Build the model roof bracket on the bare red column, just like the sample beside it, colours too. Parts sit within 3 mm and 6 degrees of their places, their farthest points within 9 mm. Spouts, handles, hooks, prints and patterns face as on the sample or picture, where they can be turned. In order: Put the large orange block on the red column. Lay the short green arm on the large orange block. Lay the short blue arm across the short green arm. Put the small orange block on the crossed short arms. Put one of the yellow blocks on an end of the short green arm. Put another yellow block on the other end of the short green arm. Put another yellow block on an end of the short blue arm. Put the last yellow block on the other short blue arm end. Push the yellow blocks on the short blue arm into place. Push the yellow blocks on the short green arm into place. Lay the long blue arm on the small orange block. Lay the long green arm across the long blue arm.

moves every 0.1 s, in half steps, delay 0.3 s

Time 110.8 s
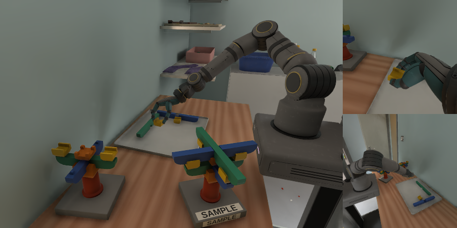C525 R484591429476578443408500539028t513517604i518558605m503559606e585512455

R416462406500486500500
R417462405501486502500
R418464407501486502500
R418462407501484502500
R418462407498484501500
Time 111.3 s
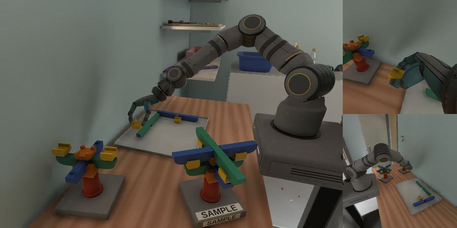C525 R466583408483578440404501528028t513517604i518558605m503559606e567509443

R419462408498484501500
R424468413500486500500
R440484432500490500500
R459502453501494502500
R480510478
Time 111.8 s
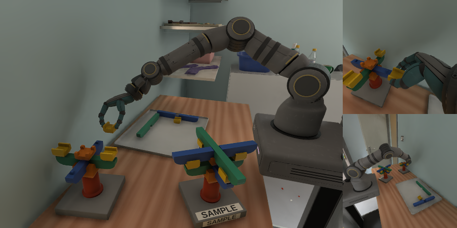C525 R448575388490578438401500516028t513517604i518558605m503559606e552513427

R492508493
hold
hold
hold
hold
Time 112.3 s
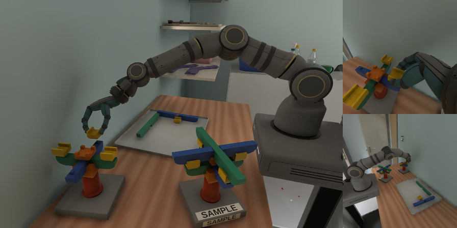C525 R443576382492578438401500513028t513517604i518558605m503559606e547518422

hold
hold
R501498502
R504498503
hold
hold
Rt502518496i499489497m501491497
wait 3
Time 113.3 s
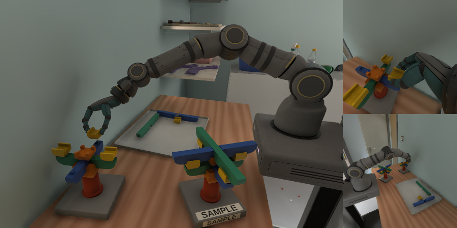C525 R443576382491578438401500513028t513517604i518558605m503559606e547517422

R501498502
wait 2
R499512503498498496500
R499524503497496495500
R499530503
R500524500499496498500
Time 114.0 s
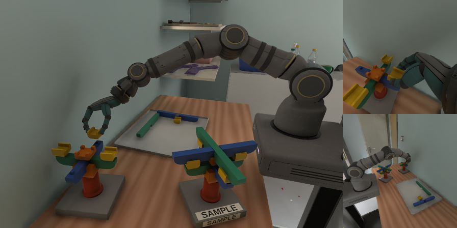C525 R443576382491578438401500513028t514517605i517558605m504558605e547517422

R502514499t500519496m500492497
hold
R501502502
R501500502
hold
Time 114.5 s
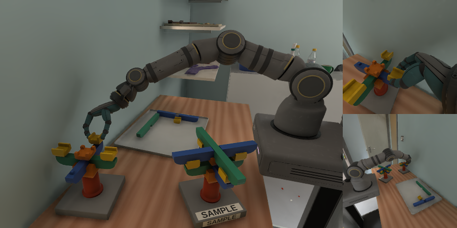C525 R443581382495578437401502511028t514517605i517558605m504558605e546521422

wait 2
Rt500510498i500495499m500496499
Rt501500500i500499500m500499500
Rt500499500i500501500m500501500
R500500500502500499500t500499500i500502500m500502500
Rt500499500i500503500m500503500
Rt500498500i500503500m500503500
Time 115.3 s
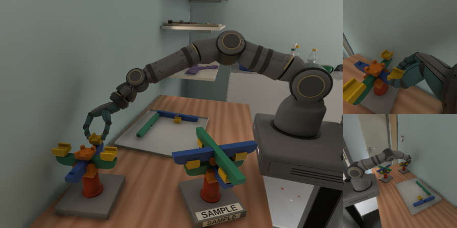C525 R443581382495578437401502511031t514515605i517559605m504559606e546521422

R501498502t499493500i500508500m500509500
R501492502t499495500
R503464505
R508440512503500501500
R526442543504502500500
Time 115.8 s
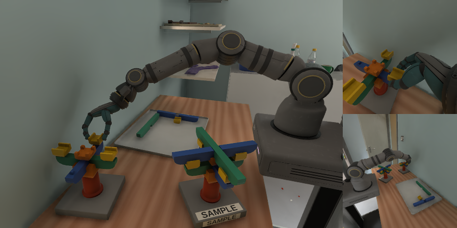C525 R443581382495578438401502511044t514510605i517567605m504567606e546521422

R546470575506502499500m499500500
R559500602508502498500
R566520610509502500500t499501500
R567528609509502500500
R567532609509502500500
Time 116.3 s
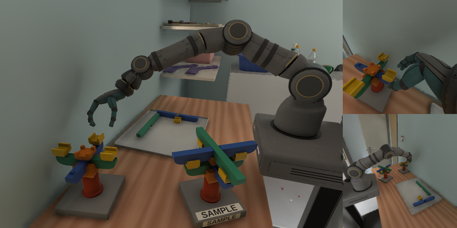C525 R450574393494580441401502512047t513509605i517568605m503569606e553512428

R566532610508502498500
R566532610510502497500
R566532610510502497500
R567532609510502497500
R566534612508502498500
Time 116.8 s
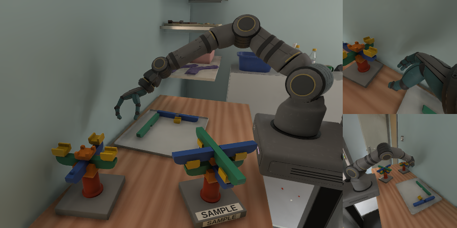C525 R464580417493584447401501514046t512510605i517568605m503569606e565509441

R566534610508502498500
R566532610508502498500
R566532610511502499500
R567532609511502499500
R567532609510502497500e551528535
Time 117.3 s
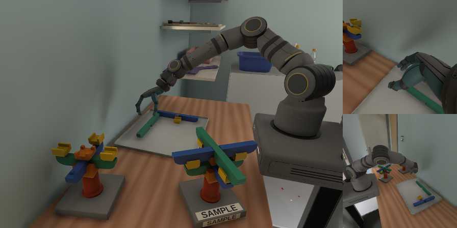C525 R479588441493588453401501516046t512510605i517568605m503569606e577511451

R566532610508502498500e547530532
R566534610508502498500e543532528
R565534609508502498500e538532523
R565534609510502497500
R564532607510502497500
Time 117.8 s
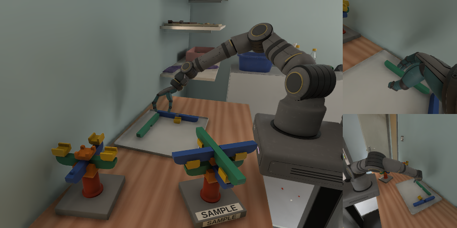C525 R493595466493591459402501518046t512510605i517568605m503569606e587517459

R562530603508502498500
R551526586506502499500
R539520565506502499500
R523510538
R511504517
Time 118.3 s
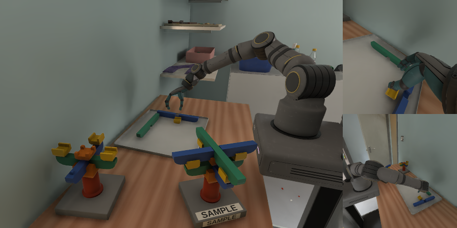C525 R507602489494593465402501519046t512510605i517568605m503569606e594525463

hold
hold
hold
hold
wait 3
R497500499
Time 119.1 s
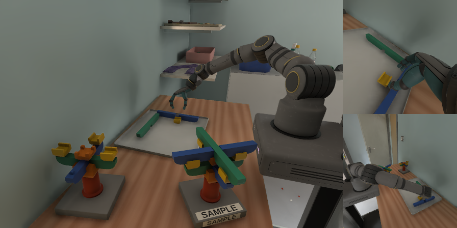C525 R510604494494594466402501520046t512510605i517568605m503569606e595527463

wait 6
R498526487500502500500
R496552478
R496568473500502500500
R496564478501502502500t500501500i500497500m500497500
R497554484t500504500i500495500m500495500
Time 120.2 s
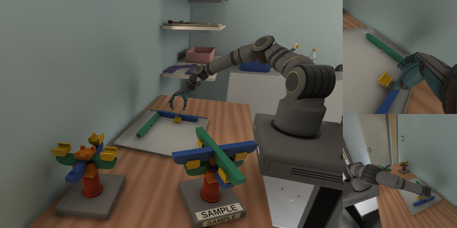C525 R510608492494594466402501520046t512510605i517568605m503569606e594528464

R496544488500502500500m500495500
R497526495t500504500i501495500m500494500
Rt500505500i501495500m500494500
R500502500t500505500i500495500m500494500
Rt500505499i500495500m500494499
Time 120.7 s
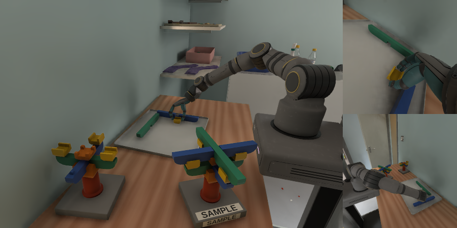C525 R509619488493594466402500521037t513513605i517563605m503563606e593534465

Rt500501499i499500500m500499499
Rt500508498i500496499m500498499
Rt501515497i500493498m501496499
Rt501520495i500489497m501494498
Rt501518496m500493498
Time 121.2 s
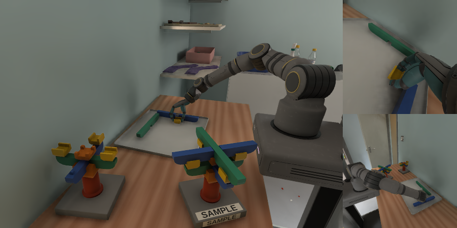C525 R509619488493594467402500522031t513516604i517560605m503559605e593534465

Ri499489497
R500500500
R500494500t502518496
R500466500
R496434497500504500500
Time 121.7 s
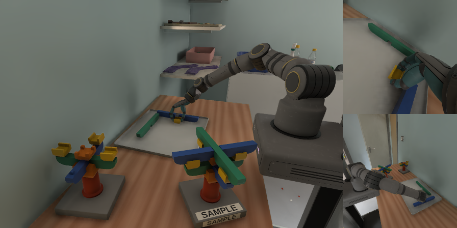C525 R509619488493594467402500522029t512517604i517559605m503559605e593534465

R488412484500514500500
R476408469500526500500
R467420456500536500500
R462436450500542500500
R459448449500544500500
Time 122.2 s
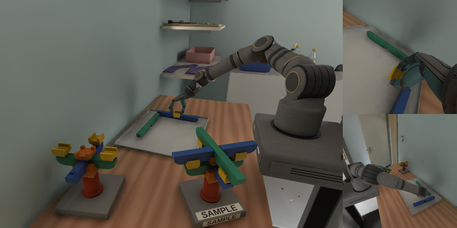C525 R507607486491594467404500529028t513518604i517559605m503559605e595523462

R457450450500544500500
R457452450500544500500
R458452447500544500500
R459452449500546500500
R459450449500544500500
